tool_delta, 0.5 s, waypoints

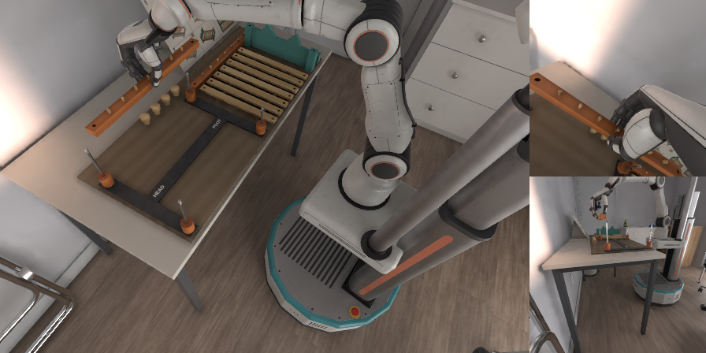R -289 617 711, -1 100 0, -88 -1 48, 24, tips 21 43 176, 33 88 178, 8 88 177, -14 61 80, -31 60 72. Base. Camera 1617, 7 84 54, 100 -8 0

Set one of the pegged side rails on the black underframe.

R554491497500501500485t503532488i498484495m500484493r500500500l500500500
